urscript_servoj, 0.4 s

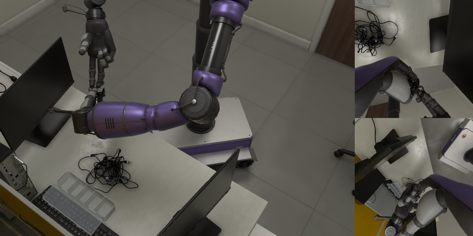R joints 90 6 -130 96 150 6 127, 625 264 1122, 17 98 -1, -12 2 -99, 168, tips 26 -19 216, 41 183 218, 11 184 219, -17 71 115, -37 68 105. L joints 31 51 -52 79 111 -72 85, 618 311 992, -17 -98 -7, 3 -7 100, 17, tips 27 -60 217, 41 -103 219, 11 -104 218, -17 -72 108, -38 -70 97. Torso joints 765. Camera 471 1529 2286, -12 -62 -78, -98 17 2
servoj([1.5737, 0.1122, -2.2654, 1.6775, 2.6182, 0.1016, 2.2199]) # right
rq_move(0) # right
set_thumb([0.026, -0.019, 0.216]) # right
set_index([0.041, 0.183, 0.218]) # right
set_middle([0.011, 0.184, 0.219]) # right
set_ring([-0.017, 0.071, 0.115]) # right
set_little([-0.037, 0.068, 0.105]) # right
servoj([0.5447, 0.8892, -0.9006, 1.3855, 1.9310, -1.2500, 1.4854]) # left
rq_move(230) # left
set_thumb([0.027, -0.060, 0.217]) # left
set_index([0.041, -0.103, 0.219]) # left
set_middle([0.011, -0.104, 0.218]) # left
set_ring([-0.017, -0.072, 0.108]) # left
set_little([-0.038, -0.070, 0.097]) # left
set_torso([0.765])

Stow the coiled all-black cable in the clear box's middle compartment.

servoj([1.5688, 0.1154, -2.2610, 1.6781, 2.6143, 0.1059, 2.2173]) # right
set_index([0.042, 0.182, 0.219]) # right
set_middle([0.012, 0.177, 0.220]) # right
set_ring([-0.018, 0.070, 0.115]) # right
set_little([-0.037, 0.069, 0.104]) # right
servoj([0.5442, 0.8903, -0.9028, 1.3903, 1.9245, -1.2458, 1.4890]) # left
rq_move(255) # left
set_thumb([0.027, -0.070, 0.214]) # left
set_index([0.041, -0.100, 0.217]) # left
set_middle([0.011, -0.101, 0.217]) # left
set_ring([-0.017, -0.073, 0.106]) # left
set_little([-0.037, -0.070, 0.096]) # left
